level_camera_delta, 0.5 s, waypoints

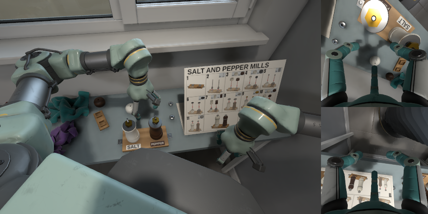R 239 523 196, 0 100 0, -97 0 22, 63, tips 0 -40 147, 34 20 147, -34 20 146. L -71 474 362, 0 100 -1, -33 -1 -94, 80, tips 0 49 147, 41 -24 147, -41 -24 147. Base. Head 21 52. Camera 611, 0 79 61, 100 0 0

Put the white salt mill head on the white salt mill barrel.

R500500500t500499500i500500500m500500500 L420567587501490501504t500502500i501499500m498499500
